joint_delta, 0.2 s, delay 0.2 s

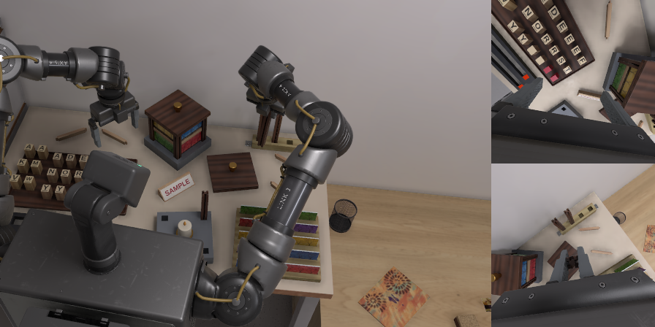R joints 127 22 -120 81 -73 12 -16, 669 -260 258, 41 -10 -91, -29 -96 -2, 17. L joints 133 12 -130 96 -57 39 -138, 541 149 201, 0 0 -100, 78 -62 0, 110. Torso joints 720. Base. Camera -411 -260 1266, 65 3 -76, 15 -98 10

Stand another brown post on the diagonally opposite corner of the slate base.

R593435465681496570836483 L500501500501500499501500 B500500500
